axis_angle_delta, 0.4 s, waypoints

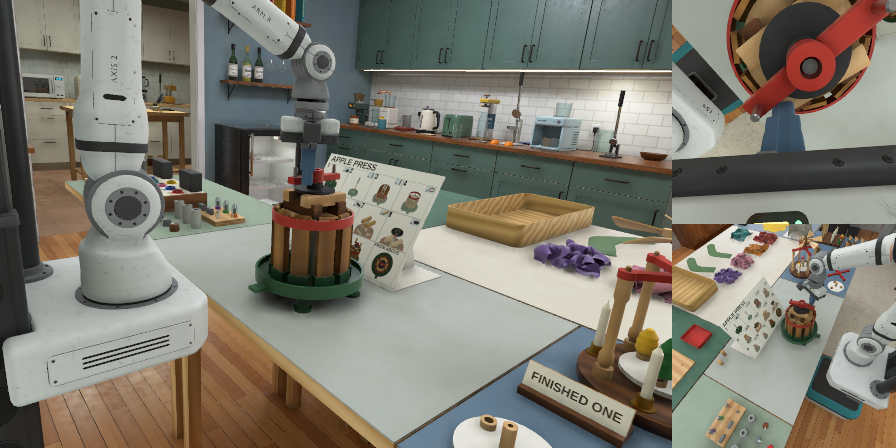R 396 -55 266, 0 0 -100, 88 -48 0, 0. Base. Camera -151 -797 428, 63 73 -26, 77 -63 7

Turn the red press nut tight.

position: 0.1 6.2 0.0; rotation: 0.01 0.01 1.00 15.8; gripper: 0.0
base: 0.0 0.0 0.0
